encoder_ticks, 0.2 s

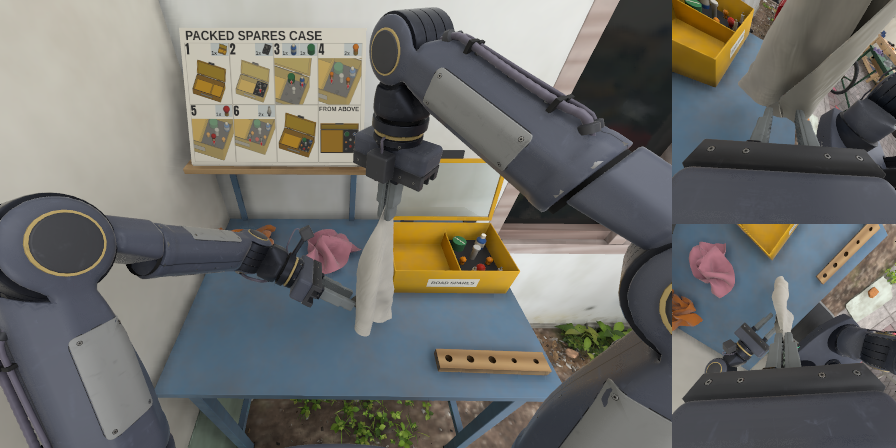R joints -31 21 8 64 -19 107 78, 410 -81 413, 0 0 -100, -68 -73 0, 2. L joints -8 32 0 108 51 58 -99, 403 -23 181, -16 -86 -48, -92 -6 39, 32. Torso joints 475. Base. Head 0 41. Camera 57 0 697, 75 0 -66, 0 -100 0
1691,2287,2133,2774,1827,3270,2934,2,1958,2410,2047,3279,2631,2707,921,32,475,0,0,2048,2049,2519

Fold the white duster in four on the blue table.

1691,2287,2133,2774,1828,3270,2935,0,1952,2418,2053,3282,2640,2692,917,32,475,0,0,2048,2048,2518
